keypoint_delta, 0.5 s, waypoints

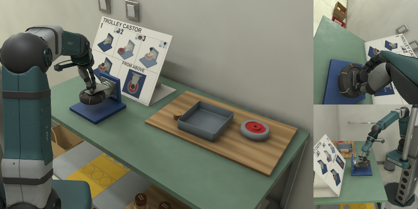R -249 573 1074, 18 98 3, -18 0 98, 45, tips 15 17 124, 21 77 125, 4 77 125. Base. Camera 1550, 0 52 85, 100 -1 0

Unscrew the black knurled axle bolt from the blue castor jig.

R523496505440503490473504492t500500500i500500500m500500500 B500500500
